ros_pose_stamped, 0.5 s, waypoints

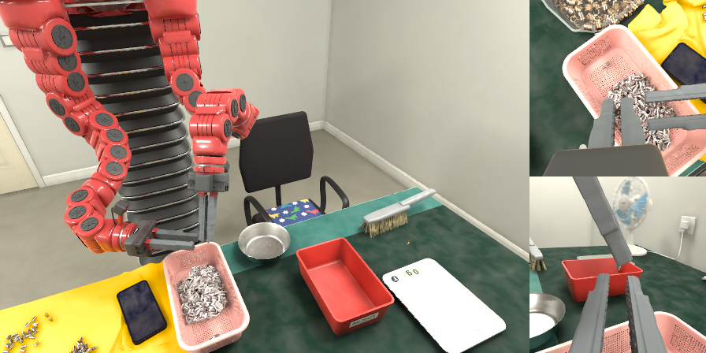R 598 66 181, 50 87 0, 87 -50 0, 16. L 620 101 205, 43 -26 -86, -50 -86 0, 5. Camera 1141 55 668, -80 29 -53, 36 93 -4
right_pose: {position: {x: 0.5983, y: 0.0655, z: 0.1810}, orientation: {x: -0.612, y: -0.354, z: -0.612, w: 0.354}}
right_gripper: {position: 0.0162}
left_pose: {position: {x: 0.6200, y: 0.1006, z: 0.2053}, orientation: {x: 0.932, y: -0.252, z: 0.252, w: 0.071}}
left_gripper: {position: 0.0054}

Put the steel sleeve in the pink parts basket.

right_pose: {position: {x: 0.6146, y: 0.0931, z: 0.1830}, orientation: {x: -0.612, y: -0.354, z: -0.612, w: 0.354}}
left_pose: {position: {x: 0.6201, y: 0.1006, z: 0.2052}, orientation: {x: 0.932, y: -0.252, z: 0.252, w: 0.071}}
left_gripper: {position: 0.0051}
